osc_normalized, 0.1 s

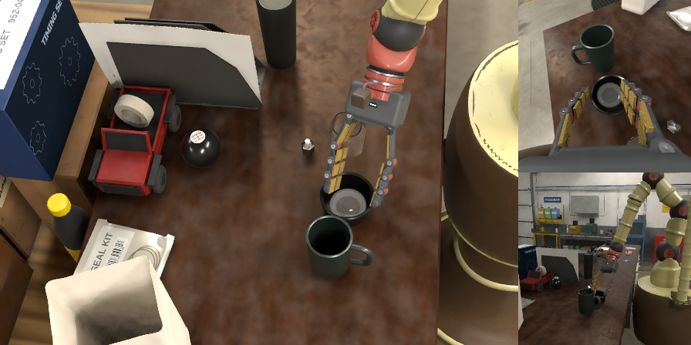R 365 199 56, 16 69 -71, 94 -34 -11, 68. Camera 341 805 1149, 15 -49 -86, -98 -15 -9

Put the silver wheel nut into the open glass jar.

[0.000, 0.000, 0.000, 0.000, 0.000, 0.000, -0.03]
